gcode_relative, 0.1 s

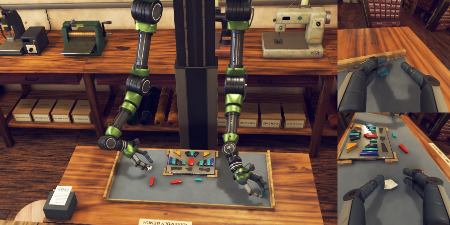R 482 -226 918, 29 79 -54, 95 -17 25, 41, tips 0 -30 145, 12 28 147, -12 29 147. L 644 327 914, 37 77 -52, 91 -40 5, 30, tips 0 24 146, 12 -23 146, -12 -24 147. Base. Camera 1913 122 2356, -78 -12 -61, -10 99 -7

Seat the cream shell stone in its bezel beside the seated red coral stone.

T1 G91 G1 X0.0 Y0.0 Z0.0 A0.0 B0.0 C0.0 S41.0
T2 G91 G1 X-0.1 Y-0.1 Z5.2 A0.0 B0.0 C0.0 S29.8
